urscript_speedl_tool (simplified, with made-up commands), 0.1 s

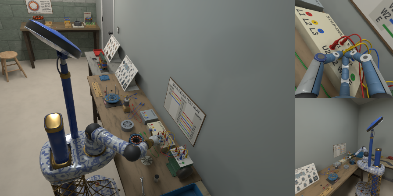R 248 1217 1114, 57 36 73, 81 -13 -57, 3, tips 0 -12 145, 8 6 144, -3 7 143. Base. Camera 1302, 7 59 80, 99 -11 0

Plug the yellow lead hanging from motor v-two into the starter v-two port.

speedl(in_tool([0.000, 0.000, 0.000, 0.17, -0.95, -0.16]), a=5)
rq_move(227)
set_thumb([0.000, -0.058, 0.022])
set_index([0.064, 0.035, 0.030])
set_middle([-0.069, 0.034, 0.031])
set_base([0.000, 0.000, 0.00])
